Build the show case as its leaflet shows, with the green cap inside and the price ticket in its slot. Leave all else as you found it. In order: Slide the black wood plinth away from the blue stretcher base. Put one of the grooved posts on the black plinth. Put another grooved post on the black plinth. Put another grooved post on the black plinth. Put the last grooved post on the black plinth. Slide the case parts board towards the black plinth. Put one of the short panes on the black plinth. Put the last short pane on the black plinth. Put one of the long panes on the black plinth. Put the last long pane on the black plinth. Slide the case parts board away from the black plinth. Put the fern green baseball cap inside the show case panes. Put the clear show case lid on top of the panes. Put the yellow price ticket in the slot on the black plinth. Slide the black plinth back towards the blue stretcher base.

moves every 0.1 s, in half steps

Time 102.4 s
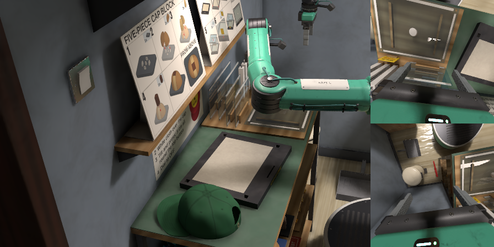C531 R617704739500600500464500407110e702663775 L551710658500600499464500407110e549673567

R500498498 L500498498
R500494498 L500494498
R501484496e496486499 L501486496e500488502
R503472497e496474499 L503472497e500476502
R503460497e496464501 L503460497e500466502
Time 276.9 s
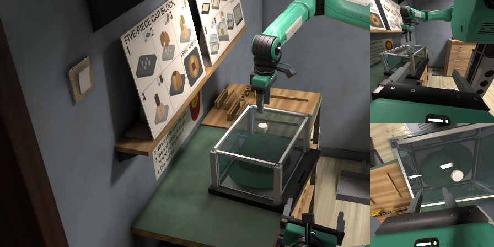C531 R549701595496600502453500411053e606635666 L562700467532506594593513467110e592631369

R524504619507498512506e598496555
R524510623507498514500e605500550
R524518621507498514511
R521524616509498515500
R520532612509496515506
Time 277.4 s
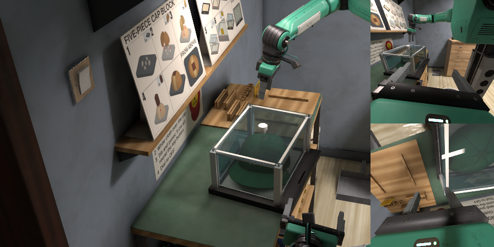C531 R554706627483598508456499410071e634637679 L562700467532506594593513467110e592631369

R518534613509496515500
R519534616508498516506e591512516
R519532618508498516500e588506509
R518532620508498516509
R516532619508498516500
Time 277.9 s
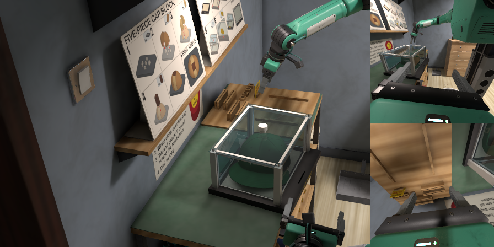C531 R558715659468594514458499409086e658640683 L562700467532506594593513467110e592631369

R514532619508498516500
R512532618509498515500
R513536616507498512500
R511542614505498512500
R510544612505498512500
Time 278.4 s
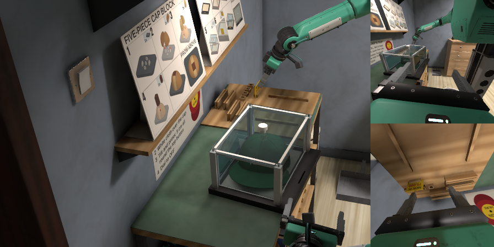C531 R560726690457588518460500408086e671643682 L562700467532506594593513467110e592631369

R505544598
R503542581501500504500e477504503
R498534557501500502500
R495524536
R498516516
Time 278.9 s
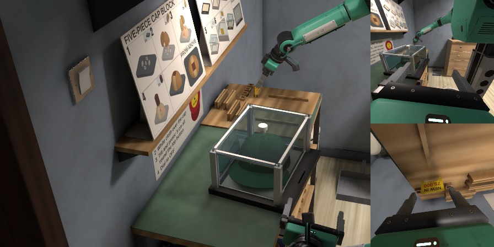C531 R560735707454587519461500408086e667644683 L562700467532506594593513467110e592631369

R498506508
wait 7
R500498498
hold
hold
hold
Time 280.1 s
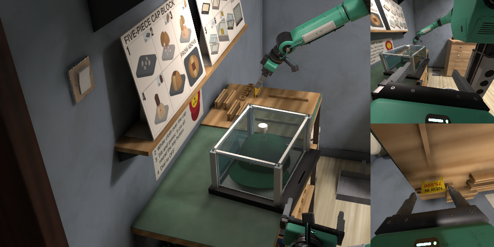C531 R560736708454587520461500408086e666645683 L562700467533506594593513467110e592631369

R496506499
R488516499
R484524500
R485526503
R489522503
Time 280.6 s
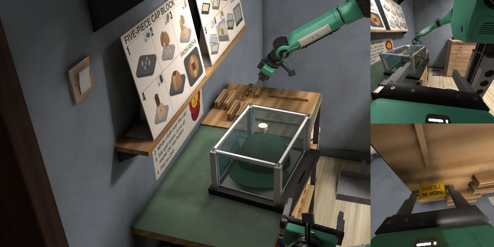C531 R556742708454587519461500408086e661647683 L562700467533506594593513467110e592631369

R493516504
R495508503
R498504501
hold
hold
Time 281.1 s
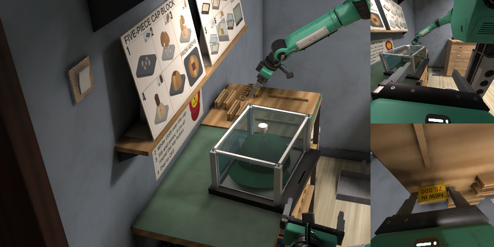C531 R555744709454587520461500408086e659648682 L562700467533506594593513467110e592631369

R500498498500500500460
R500498498498500500460
R502498499500500500460
R502498499500500500490
R502498500500500500490
